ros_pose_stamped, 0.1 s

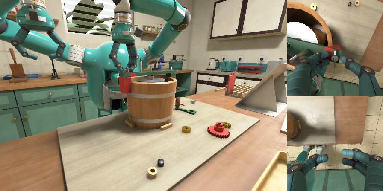R 431 -284 287, -2 -1 -100, 29 -96 0, 29, tips 0 -24 129, 12 22 131, -12 23 131. L 458 -23 257, 0 0 -100, 47 -88 1, 28, tips 0 23 145, 12 -22 147, -12 -22 147. Base. Camera 967 -123 296, -91 31 -28, 33 95 0
right_pose: {position: {x: 0.4311, y: -0.2837, z: 0.2873}, orientation: {x: 0.989, y: 0.147, z: -0.009, w: 0.002}}
right_gripper: {position: 0.0292}
right_thumb: {thumb_x: 0.0000, thumb_y: -0.0239, thumb_z: 0.1295}
right_index: {index_x: 0.0115, index_y: 0.0224, index_z: 0.1307}
right_middle: {middle_x: -0.0115, middle_y: 0.0226, middle_z: 0.1306}
left_pose: {position: {x: 0.4583, y: -0.0233, z: 0.2567}, orientation: {x: 0.970, y: 0.243, z: 0.001, w: 0.003}}
left_gripper: {position: 0.0275}
left_thumb: {thumb_x: 0.0000, thumb_y: 0.0226, thumb_z: 0.1455}
left_index: {index_x: 0.0115, index_y: -0.0223, index_z: 0.1468}
left_middle: {middle_x: -0.0115, middle_y: -0.0217, middle_z: 0.1466}
base: {forward: 0.0000, left: 0.0000, turn_left: 0.000}

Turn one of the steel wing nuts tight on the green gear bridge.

right_gripper: {position: 0.0293}
right_thumb: {thumb_x: 0.0000, thumb_y: -0.0240, thumb_z: 0.1299}
right_index: {index_x: 0.0115, index_y: 0.0225, index_z: 0.1307}
right_middle: {middle_x: -0.0115, middle_y: 0.0227, middle_z: 0.1305}
left_pose: {position: {x: 0.4585, y: -0.0233, z: 0.2542}, orientation: {x: 0.970, y: 0.242, z: 0.000, w: 0.003}}
left_gripper: {position: 0.0187}
left_thumb: {thumb_x: 0.0000, thumb_y: 0.0177, thumb_z: 0.1455}
left_index: {index_x: 0.0115, index_y: -0.0173, index_z: 0.1468}
left_middle: {middle_x: -0.0115, middle_y: -0.0167, middle_z: 0.1466}
